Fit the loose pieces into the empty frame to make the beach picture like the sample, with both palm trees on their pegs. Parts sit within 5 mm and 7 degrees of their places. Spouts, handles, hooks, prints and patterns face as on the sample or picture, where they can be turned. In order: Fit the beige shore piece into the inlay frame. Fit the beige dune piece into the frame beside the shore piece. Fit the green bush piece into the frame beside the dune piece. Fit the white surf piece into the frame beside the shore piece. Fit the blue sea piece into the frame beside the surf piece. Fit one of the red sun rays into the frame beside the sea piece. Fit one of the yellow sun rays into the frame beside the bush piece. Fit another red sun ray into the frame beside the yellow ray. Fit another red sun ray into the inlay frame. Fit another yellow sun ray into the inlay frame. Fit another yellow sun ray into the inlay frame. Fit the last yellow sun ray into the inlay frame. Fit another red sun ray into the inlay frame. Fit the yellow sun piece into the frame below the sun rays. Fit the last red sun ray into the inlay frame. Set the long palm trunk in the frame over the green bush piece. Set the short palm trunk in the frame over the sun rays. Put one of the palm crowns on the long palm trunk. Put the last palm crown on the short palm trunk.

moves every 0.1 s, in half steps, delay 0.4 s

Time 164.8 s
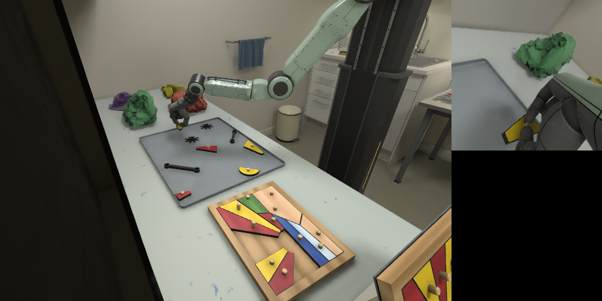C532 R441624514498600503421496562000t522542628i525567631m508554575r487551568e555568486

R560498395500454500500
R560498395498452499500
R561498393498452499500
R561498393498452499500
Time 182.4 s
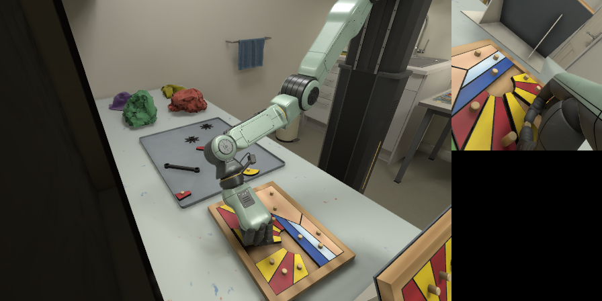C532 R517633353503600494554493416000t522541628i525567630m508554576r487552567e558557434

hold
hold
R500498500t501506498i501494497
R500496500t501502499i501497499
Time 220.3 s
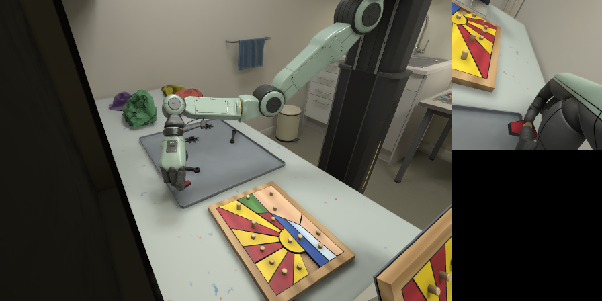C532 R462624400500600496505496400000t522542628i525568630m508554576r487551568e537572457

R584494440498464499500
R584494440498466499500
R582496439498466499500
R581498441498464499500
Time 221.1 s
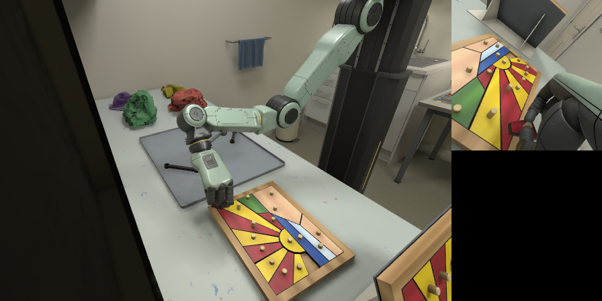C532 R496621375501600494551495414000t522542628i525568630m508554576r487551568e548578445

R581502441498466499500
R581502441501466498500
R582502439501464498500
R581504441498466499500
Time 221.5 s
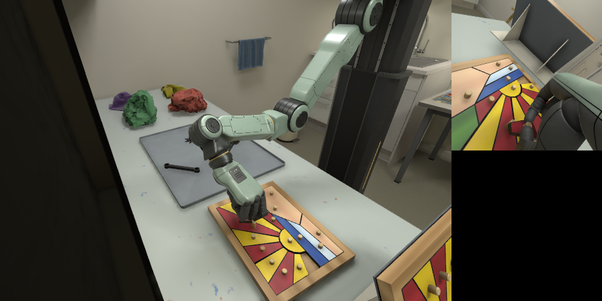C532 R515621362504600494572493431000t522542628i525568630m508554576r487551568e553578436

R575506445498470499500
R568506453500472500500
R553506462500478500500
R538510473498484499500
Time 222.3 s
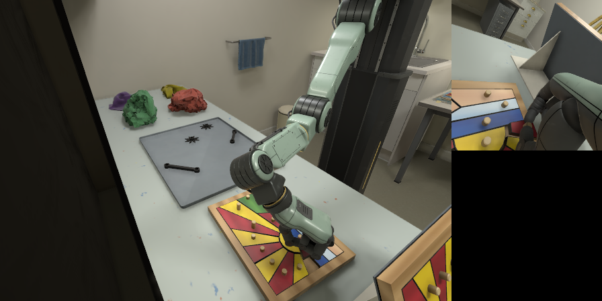C532 R547624339506600496596493472000t522542628i525568630m508554576r487551568e563568414

R498514499
R499508502
R500502500
hold
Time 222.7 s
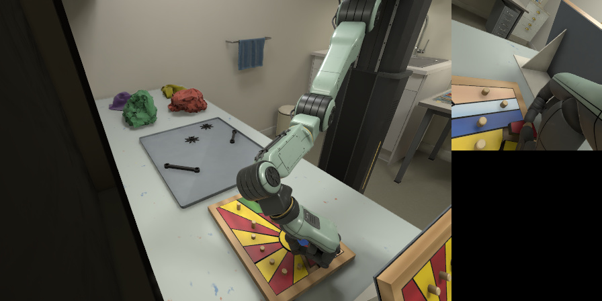C532 R550628337507600496597493476000t522542628i525568630m508554576r487551568e564565412

hold
hold
R500502500
R500504500499500497500
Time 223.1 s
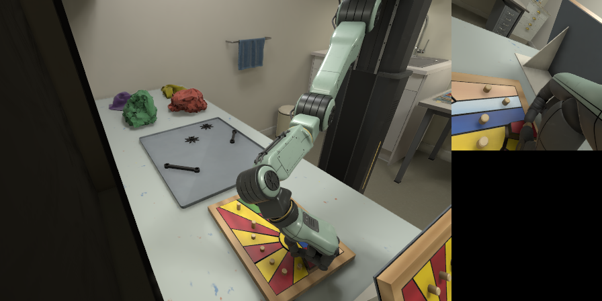C532 R549630337507600496597493475000t522542628i525568630m508554576r487551568e564565411

R500506500
hold
R500502500
hold
hold
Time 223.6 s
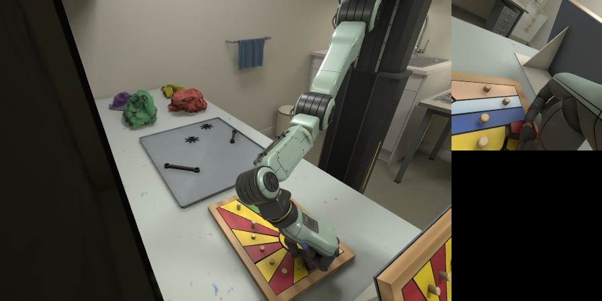C532 R550630337508600496597491475000t522542628i525568630m508554576r487551568e563564411

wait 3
R500504500
R500506500
R500506500
R500508500
R500508500
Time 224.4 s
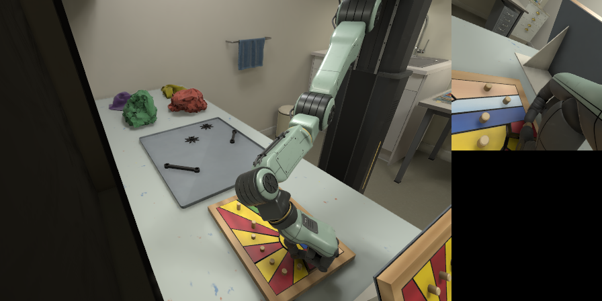C532 R550631336508600496597491476000t522542628i525568630m508554576r487551568e563564411

R501506498
hold
R502502501
R502504501
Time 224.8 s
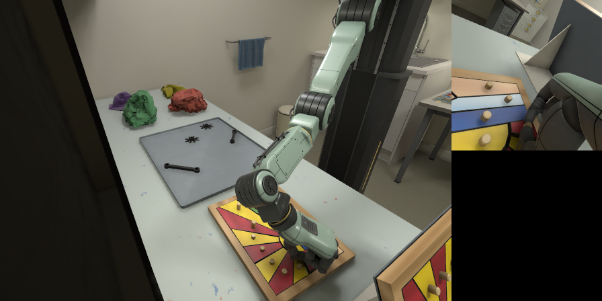C532 R550632336508600496597491476000t522542628i525568630m508554576r487551568e563564411

R500502500
hold
hold
hold
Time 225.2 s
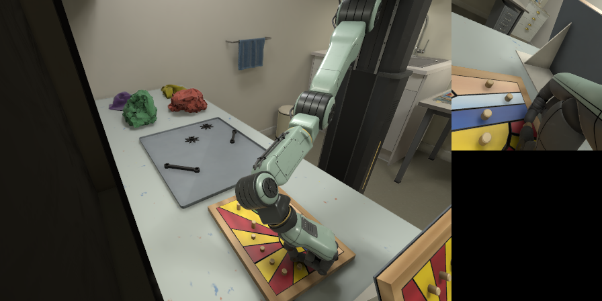C532 R550633336508600496597492476000t522542628i525568630m508554576r487551568e563563410

R500498500t501504498i501496498
R500496500t501500500i500499500
Rt500499500i500501500
hold
Rt500499500i500501500
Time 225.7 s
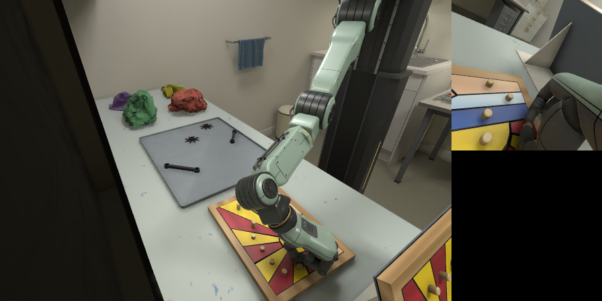C532 R550634336508600496597491476000t522542628i525568630m508554576r487551568e563563410

Rt500499500i500501500
R500498500t500495501i499505500m500500501r500500501
R500490500t500494500i499508499m500499506r500498506
R501482503t500496500m500498509r500497508
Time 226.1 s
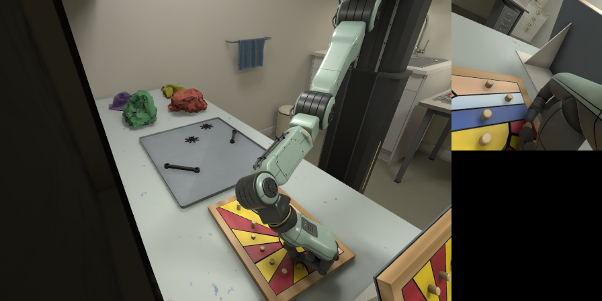C532 R550633336508600496597491476002t522540628i524569631m508554576r487551568e563563410

R501476503t500499500i500503500m500498509r500498508
R497472501502502501500t500501500m500500507r500500506
R488474512502506501500m500501505r500500504
R475480528500512500500
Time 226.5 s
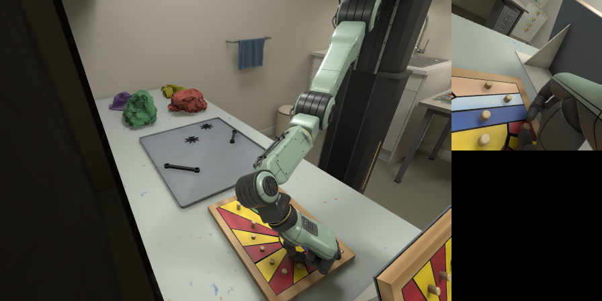C532 R550632336508600496597492476010t522535629i524575630m508553579r487550571e563563411

R459488546500520500500
R446490560502524501500
R438494569502528501500
R434496574502532501500
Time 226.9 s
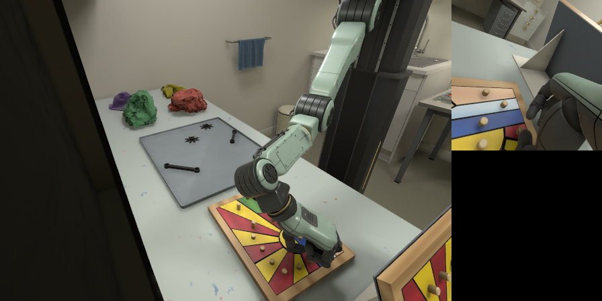C532 R548626338507600496596492472010t522536629i524577631m508552588r487548579e564566413

R434496574502532501500
R434496574502530501500
R434498574502530501500
R434498574502532501500
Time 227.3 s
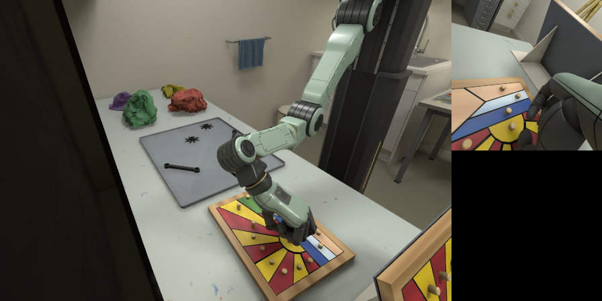C532 R535624352505600495588493453010t522536628i524577631m508553589r487548579e562576425

R434498574504532500500
R434498574504530500500
R432500573502530501500
R432500573502532501500
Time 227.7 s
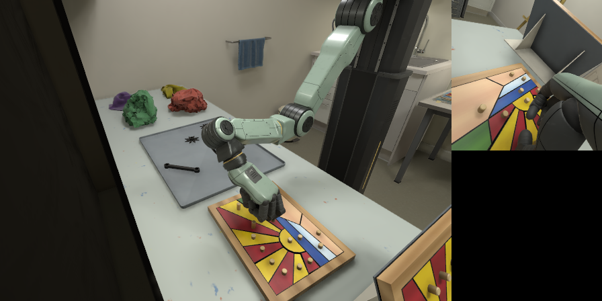C532 R521623369504600495574494433010t522536628i524577631m508553589r487548579e559583438

R434500574504532502500
R434502574504532502500
R435502572502532501500
R433502571502530501500
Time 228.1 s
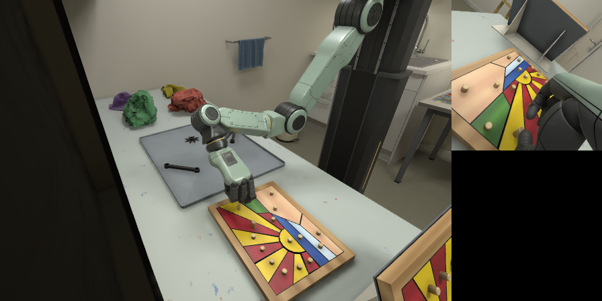C532 R505623385503600495556495417010t522536628i524577631m508553589r487548579e557586449

R432502573502530501500
R432502573501532503500
R434504574501532503500
R434504574500532500500
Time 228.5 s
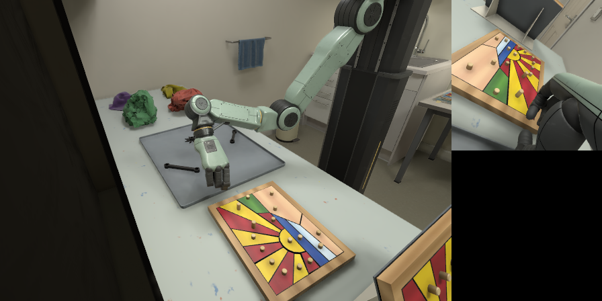C532 R490623402502600496533496406010t522536628i524577631m508553589r487548579e554587458

R434504574500532500500
R435504572501530503500
R440506566501528503500
R447508558502526501500
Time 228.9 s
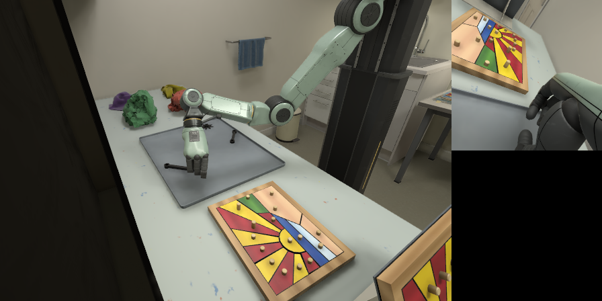C532 R475624419501600496509496400010t522536628i524577631m508553589r487548579e550586466

R459510546502520501500
R469510532501514503500
R481510520501508503500
R489508511500504500500
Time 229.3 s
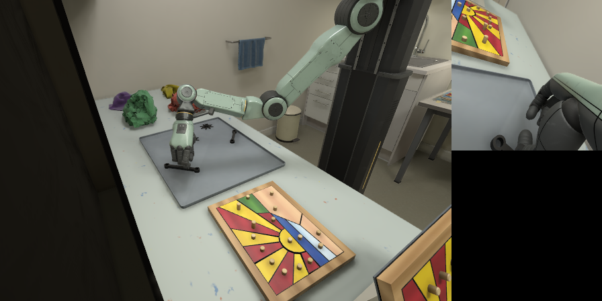C532 R461625434500600496486496401010t522536628i524577631m508553589r487548579e545583473

R496504505500502500500
hold
hold
R501512498
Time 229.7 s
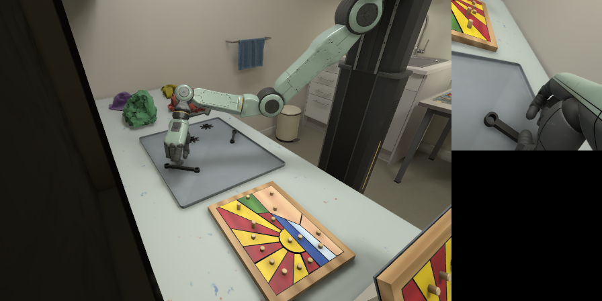C532 R455628441500600497477497403010t522536628i524577631m508553589r487548579e543581477

R501526498
R501532498
R501532498
R500528500
